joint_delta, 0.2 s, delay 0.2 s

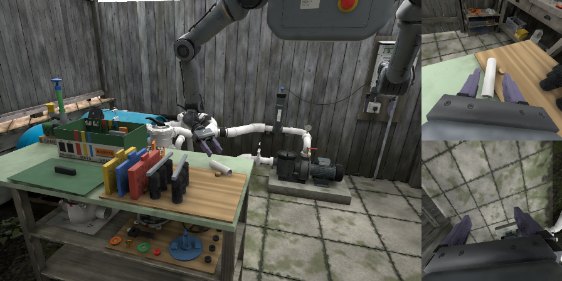R joints 27 2 3 72 -1 -99 -3, 582 -279 1080, 0 0 -100, 0 100 0, 94. L joints 7 62 -77 65 -55 45 136, 39 377 928, -36 -78 -51, -91 42 0, 50. Torso joints 710. Base. Camera -935 -58 1373, 85 40 -35, 43 -90 2

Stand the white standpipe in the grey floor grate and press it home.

L559381399301474582429472 B500500500
